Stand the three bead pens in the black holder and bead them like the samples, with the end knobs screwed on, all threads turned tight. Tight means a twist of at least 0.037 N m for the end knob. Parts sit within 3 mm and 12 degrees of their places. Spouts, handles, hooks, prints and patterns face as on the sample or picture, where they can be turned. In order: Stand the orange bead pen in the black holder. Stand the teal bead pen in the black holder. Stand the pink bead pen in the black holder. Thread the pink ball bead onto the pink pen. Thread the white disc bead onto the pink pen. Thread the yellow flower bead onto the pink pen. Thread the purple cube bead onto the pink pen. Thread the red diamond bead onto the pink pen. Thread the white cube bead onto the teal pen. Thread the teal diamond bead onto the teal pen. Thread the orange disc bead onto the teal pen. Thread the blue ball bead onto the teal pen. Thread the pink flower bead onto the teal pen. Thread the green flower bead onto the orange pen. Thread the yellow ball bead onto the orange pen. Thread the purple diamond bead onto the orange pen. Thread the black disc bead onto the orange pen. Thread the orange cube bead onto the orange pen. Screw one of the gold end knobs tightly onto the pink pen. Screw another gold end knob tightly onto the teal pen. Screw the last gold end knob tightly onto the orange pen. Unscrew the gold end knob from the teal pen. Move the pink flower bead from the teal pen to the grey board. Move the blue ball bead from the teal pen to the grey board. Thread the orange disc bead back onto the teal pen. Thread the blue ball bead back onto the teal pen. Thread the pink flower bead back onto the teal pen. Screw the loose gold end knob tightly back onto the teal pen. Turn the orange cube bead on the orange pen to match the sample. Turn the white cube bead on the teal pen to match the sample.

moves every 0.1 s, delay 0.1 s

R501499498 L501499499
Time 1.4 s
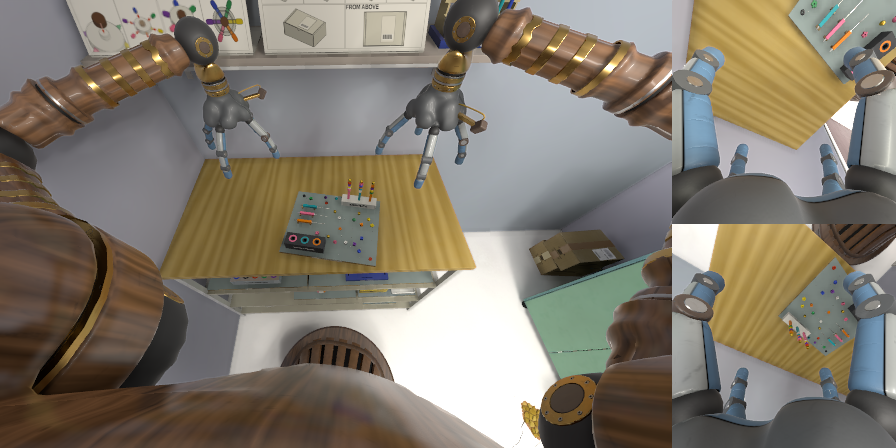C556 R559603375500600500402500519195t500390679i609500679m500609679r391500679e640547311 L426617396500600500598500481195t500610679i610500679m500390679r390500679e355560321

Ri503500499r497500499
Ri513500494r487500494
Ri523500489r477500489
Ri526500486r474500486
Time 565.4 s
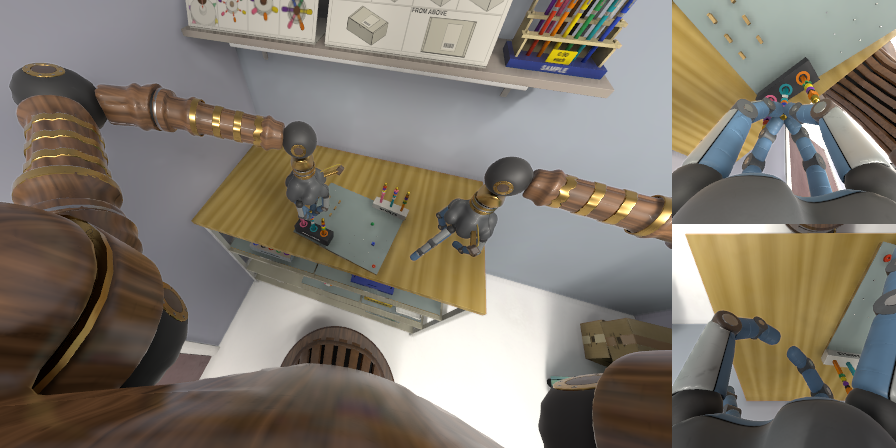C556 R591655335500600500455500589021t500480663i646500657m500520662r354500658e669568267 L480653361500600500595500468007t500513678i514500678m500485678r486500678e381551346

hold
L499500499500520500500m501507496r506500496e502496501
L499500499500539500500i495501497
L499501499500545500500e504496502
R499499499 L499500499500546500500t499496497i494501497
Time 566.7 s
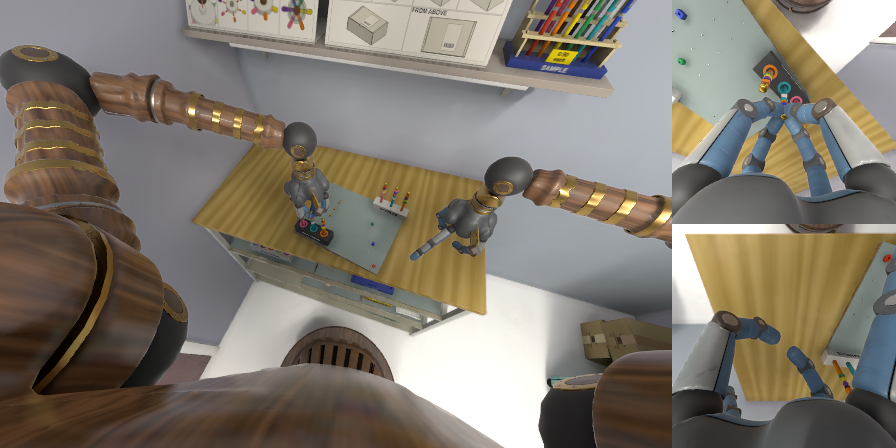C556 R591655335500600500455500589021t500480663i646500657m500520662r354500658e669568267 L479653361500600500447500415007t500513677i513500678m500486678r486500677e382546346

L499500499500545500500
L499500498500546501500e504497502
L499500498500546501500
L500500499500545500500e504498502
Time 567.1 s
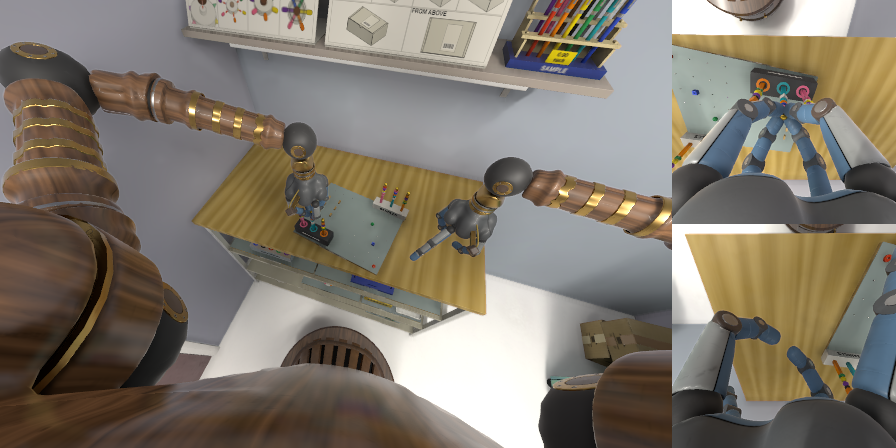C556 R591654335500600500455500589021t500480663i646500657m500520662r354500658e669568267 L479652361500600500404500471007t500513677i513500678m500486678r486500677e384544347

L500500499500545500500
L499500499500546500500e502497501
L499500498500546500500
L500500498500545500500e502498501
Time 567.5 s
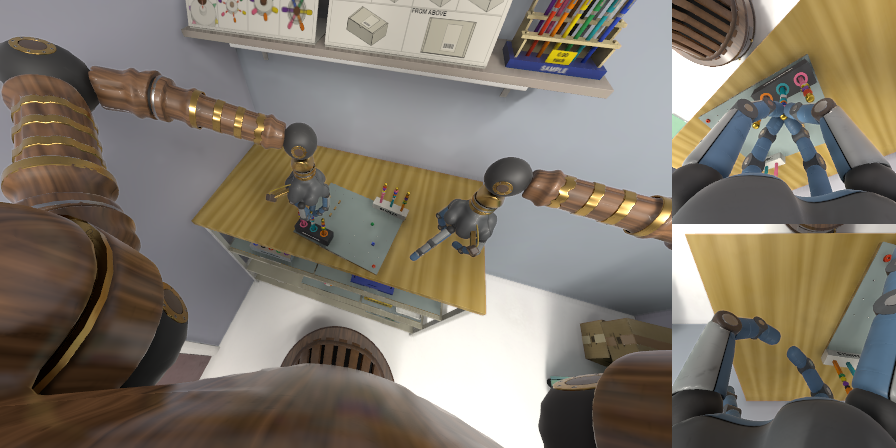C556 R591655335500600500455500589021t500480663i646500657m500520662r354500658e669568267 L479653361500600500408500540007t500513677i513501678m500486678r486501677e384542347

L500500499500545500500
L499500499500545500500e502498501
L499500499500545500500i495500497m499506497r506500497
L499500499500546500500e504499502
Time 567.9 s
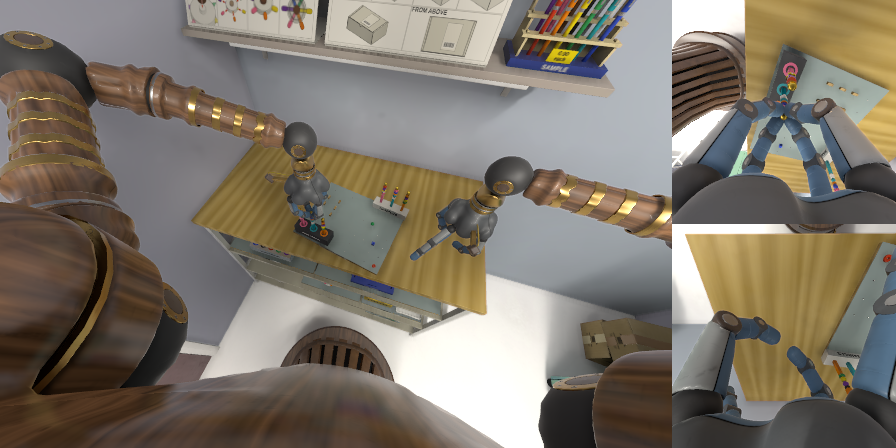C556 R591654335500600500455500589021t500480663i646500657m500520662r354500658e669568267 L479652360500600500456500590007t500513677i513501678m500486678r486501677e384541347

L500500499500546500500
L499500499500545500500e502498501
L499500498500545500500
L499500498500545500500e502498501
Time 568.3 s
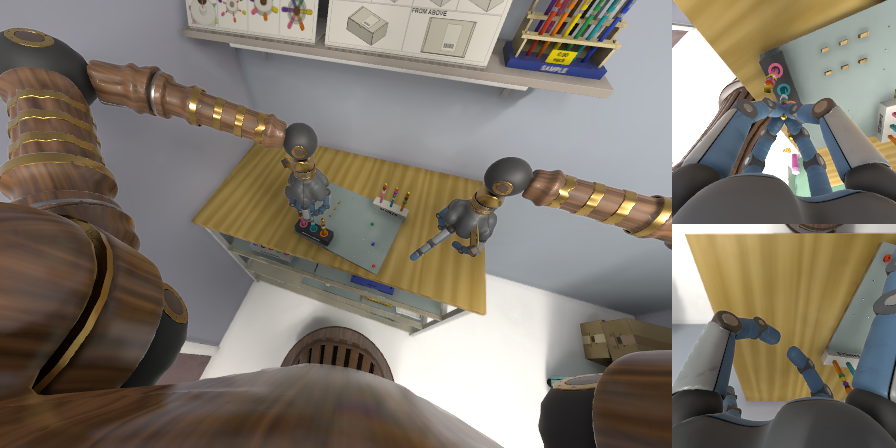C556 R591655335500600500455500589021t500480663i646500657m500520662r354500658e669568267 L479653360500600500525500597007t500513677i513500677m499486678r486501677e385540347

L499500499500545500500
L499500499500542500500e502499501
L500500499500526500500
L500499499500509500500
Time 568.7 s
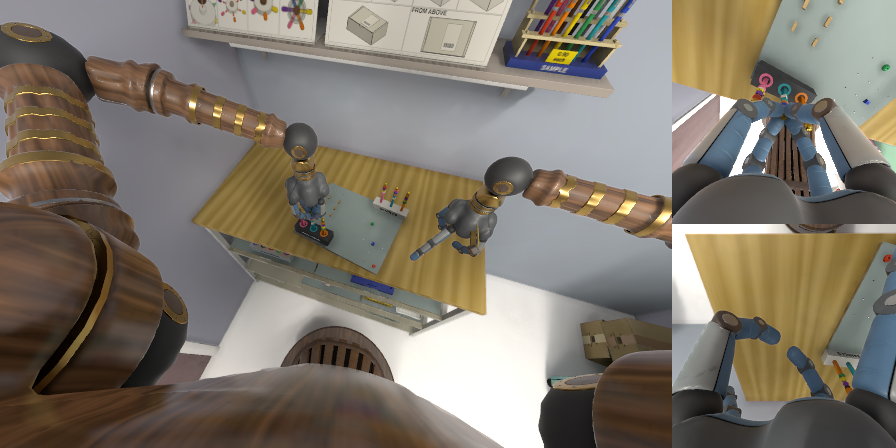C556 R591654335500600500455500589021t500480663i646500657m500520662r354500658e669568267 L480653360499600500578501563007t500513677i513500677m499486678r486501677e386538347

hold
L499500499
hold
hold
Lt500498499i497500499m501503499r503500499
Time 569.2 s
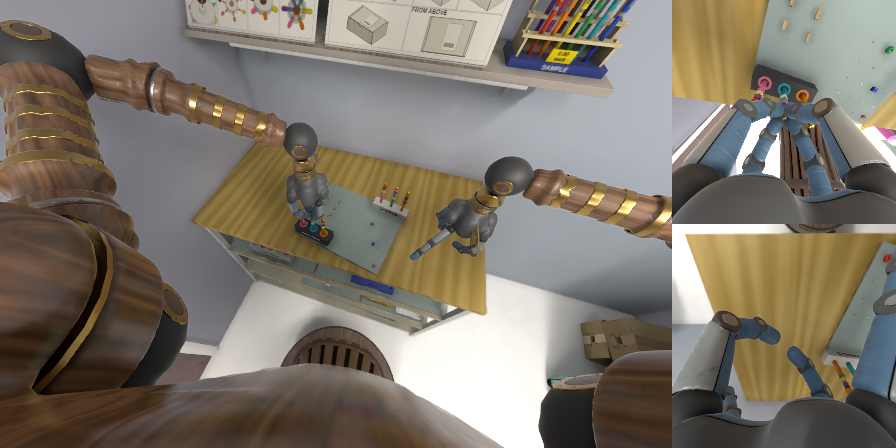C556 R591654335500600500455500589021t500480663i646500657m500520662r354500658e669568267 L480652360499600500580501560009t500514678i514500678m499485678r485501678e386539347

Lt500499500i499500500m500501500r501500500
Lt500501500i501500500m500499500r499500500
Lt500502500i502500500m500498500r498500500
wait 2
L499499499500489500500
L499499499500470500500t500502500i502500500m500499500r499500500e500504501
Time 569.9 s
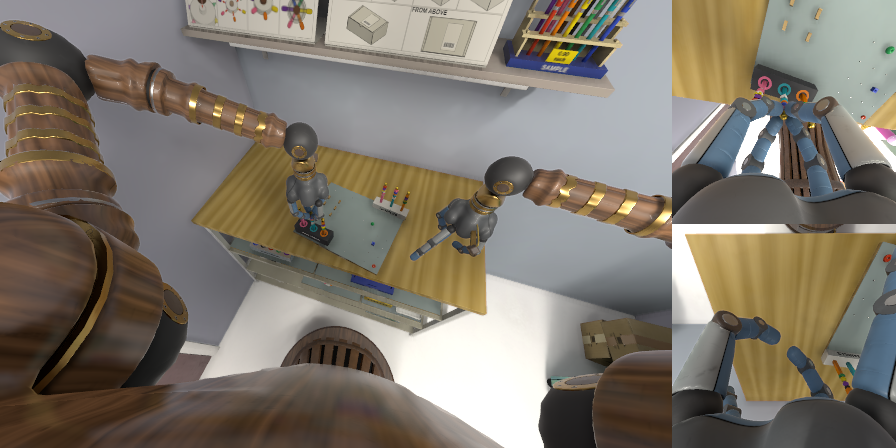C556 R591654335500600500455500589021t500480663i646500657m500520662r354500658e669568267 L480652360499600500575501566012t500515677i516500678m499483678r484501678e386539347

L499500499501458499500t500503501i502500501m500498501r498499501e499503500
L499500499501454499500i503500501
L499499499500454500500t500502501e500504501
L500499499499454500500r499500500
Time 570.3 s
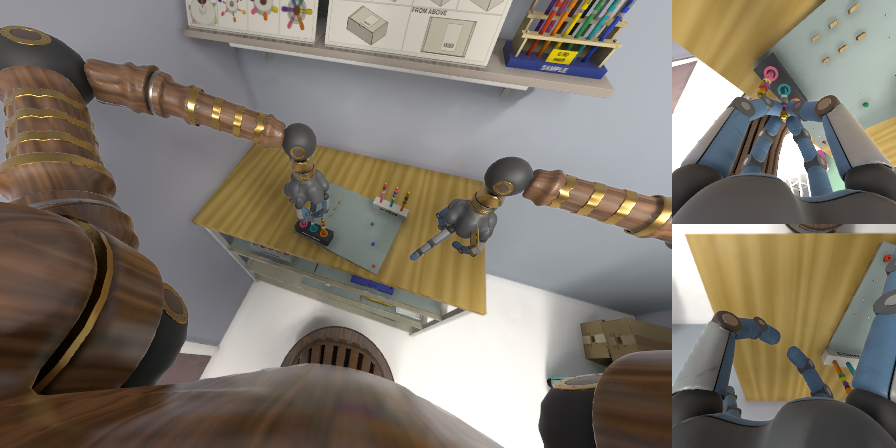C556 R591655335500600500455500589021t500480663i646500657m500520662r354500658e669568267 L479653360500600500517500599016t500518678i518500679m499482679r482500679e385540347

L500500499500454500500r499500500e500502501
L499500499500454500500
L500499499500454500500m501499500e500503501
L500500499500454500500
